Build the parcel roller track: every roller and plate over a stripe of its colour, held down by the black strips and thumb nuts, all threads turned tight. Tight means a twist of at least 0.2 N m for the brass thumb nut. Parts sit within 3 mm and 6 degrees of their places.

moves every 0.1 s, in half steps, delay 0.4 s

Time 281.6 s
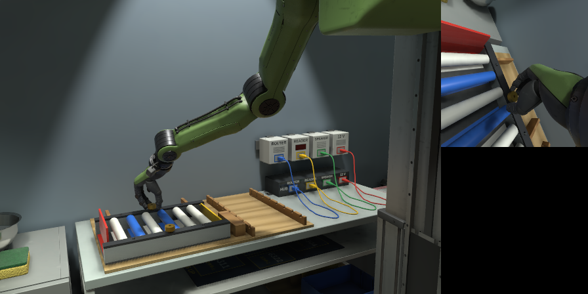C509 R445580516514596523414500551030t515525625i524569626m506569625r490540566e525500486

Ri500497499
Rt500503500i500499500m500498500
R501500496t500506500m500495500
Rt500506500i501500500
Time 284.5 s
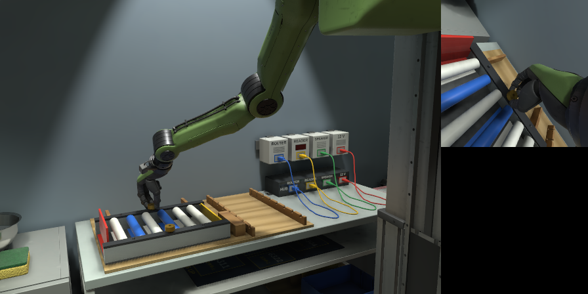C509 R446581517512599511431500572013t511536623i525566625m506562625r489542556e524500486

R498496499494524511500
R500496500494524511500t515530486i496487496
R500496500493524513500
R501496498493524514500t516530485i496486495m499485493
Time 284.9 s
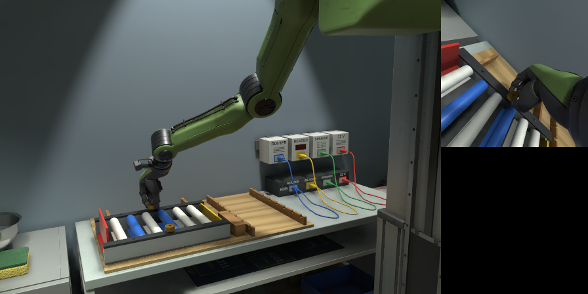C509 R446581516507600505445500583013t509536623i526566625m506562624r489543555e523500485

R497496497496516511500
R492496497498506506500t514529485i497483494m499496498
Ri496481494m500501501
hold
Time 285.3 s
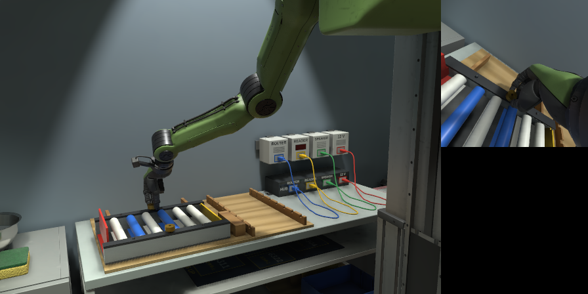C509 R446581517499600500460500592010t511537623i524566625m506559623r489543555e523500485

hold
R498500499500500500500t515527486i497480493
hold
hold
hold
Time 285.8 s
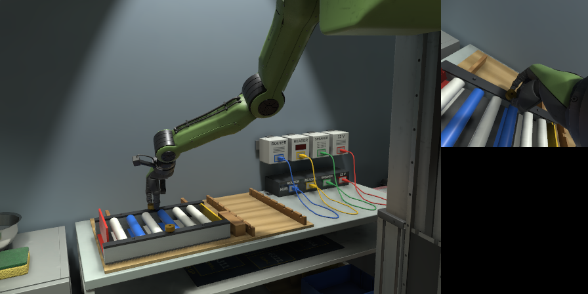C509 R447581516496600498465500594006t511539622i524568625m505552621r489543555e525501486

R500500500
hold
R498500499t515527486m500501501
Rt514525487i497480493m500495497
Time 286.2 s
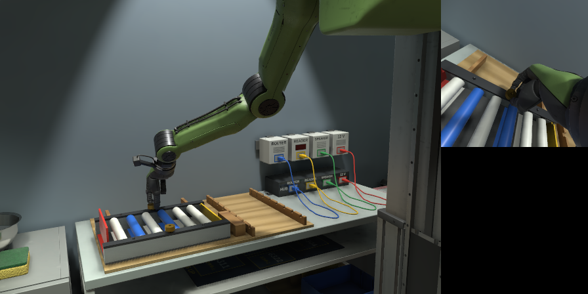C509 R447581516496600498465500594006t512540622i524569625m506552621r489543555e525501486

R500500500
hold
hold
hold
Rt512524488i497480493m500499499
